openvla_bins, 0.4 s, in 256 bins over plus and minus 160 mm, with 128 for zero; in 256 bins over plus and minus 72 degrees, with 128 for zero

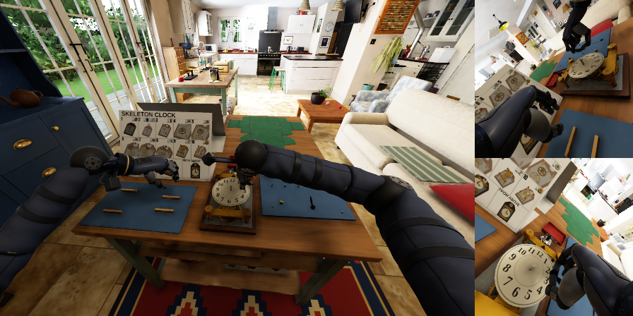R 19 88 550, 0 80 60, 4 -60 80, 3, tips 19 34 106, 18 58 108, 6 45 63, -10 43 56, -22 41 51. L -240 85 560, 20 67 71, -74 58 -34, 25, tips 15 -27 124, 24 -67 125, 6 -67 125, -10 -41 66, -22 -39 60. Base. Camera 514, 0 -80 -60

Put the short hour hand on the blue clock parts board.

200 129 128 128 128 128 0 128 128 128 128 128 128 128 128 128 128 128 128 128 128 128 128 128 128 128 128 128 68 128 128 128 128 128 128 128 128 128 128 128 128 128 128 128 128 128 128
